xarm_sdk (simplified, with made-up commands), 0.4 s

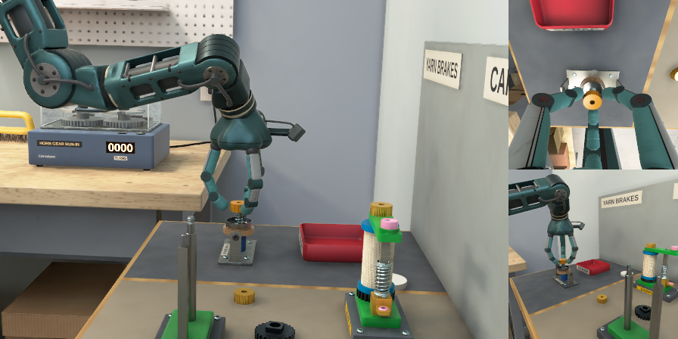R 473 -188 90, -1 0 -100, -79 -61 0, 35, tips 0 -26 153, 22 13 153, -22 13 152. Camera 105 -1197 365, 36 91 -20, 93 -36 3
arm.set_servo_cartesian([473.2, -188.0, 90.0, 179.7, 0.2, -52.6])
arm.set_gripper_position(200)
arm.move_thumb(0.0, -26.5, 153.0)
arm.move_index(22.0, 12.7, 152.7)
arm.move_middle(-21.8, 12.6, 152.3)

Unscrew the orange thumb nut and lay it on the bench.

arm.set_servo_cartesian([473.8, -186.9, 90.3, 180.0, 0.1, -101.9])
arm.set_gripper_position(138)
arm.move_thumb(0.0, -20.3, 152.0)
arm.move_index(17.2, 9.8, 152.7)
arm.move_middle(-17.8, 10.6, 152.3)
